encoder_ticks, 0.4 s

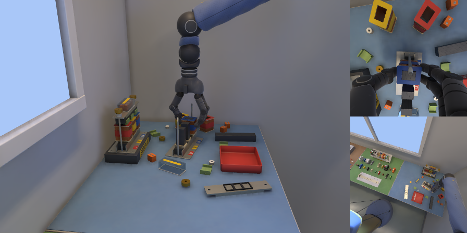R joints 91 65 -117 80 -64 4 -66, 729 -690 941, 0 0 -100, -99 14 0, 48, tips 0 -36 176, 15 35 178, -15 35 178. Torso joints 896. Base. Camera 562 317 1322, 20 -92 -34, -98 -21 -1
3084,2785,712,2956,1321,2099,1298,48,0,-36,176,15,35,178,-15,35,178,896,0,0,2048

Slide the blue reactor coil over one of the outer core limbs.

3084,2783,704,2954,1331,2100,1299,33,0,-22,173,15,24,176,-15,24,175,896,0,0,2048
